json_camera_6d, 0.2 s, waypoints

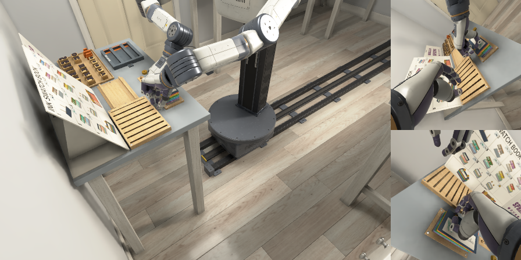R -121 -143 995, 3 70 71, -79 45 -41, 3, tips 18 34 106, 18 59 108, 7 44 67, -10 41 59, -21 41 54. L -120 -85 823, -25 72 64, 54 66 -53, 13, tips 15 -33 125, 24 -60 125, 7 -61 126, -10 -40 66, -21 -39 60. Base. Camera 1467, -6 -69 -72
{"right": {"position": [-0.121, -0.143, 0.995], "rotation": [0.609, 0.550, -0.572, -0.792, 0.452, -0.410], "gripper": 0.003, "thumb": [0.018, 0.034, 0.106], "index": [0.018, 0.059, 0.108], "middle": [0.007, 0.044, 0.067], "ring": [-0.010, 0.041, 0.059], "little": [-0.021, 0.041, 0.054]}, "left": {"position": [-0.120, -0.085, 0.823], "rotation": [0.803, -0.215, 0.556, 0.540, 0.656, -0.527], "gripper": 0.013, "thumb": [0.015, -0.033, 0.125], "index": [0.024, -0.060, 0.125], "middle": [0.007, -0.061, 0.126], "ring": [-0.010, -0.040, 0.066], "little": [-0.021, -0.039, 0.060]}, "base": [0.000, 0.000, 0.000]}

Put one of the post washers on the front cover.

{"right": {"position": [-0.121, -0.143, 0.995], "rotation": [0.608, 0.544, -0.578, -0.794, 0.444, -0.416], "gripper": 0.007, "thumb": [0.018, 0.029, 0.107], "index": [0.018, 0.063, 0.108], "middle": [0.007, 0.044, 0.067], "ring": [-0.010, 0.041, 0.059], "little": [-0.021, 0.041, 0.053]}, "left": {"position": [-0.121, -0.085, 0.823], "rotation": [0.803, -0.214, 0.556, 0.540, 0.657, -0.526], "gripper": 0.014, "thumb": [0.015, -0.032, 0.125], "index": [0.024, -0.060, 0.125], "middle": [0.007, -0.061, 0.126], "ring": [-0.010, -0.040, 0.066], "little": [-0.021, -0.039, 0.060]}, "base": [0.000, 0.000, 0.000]}
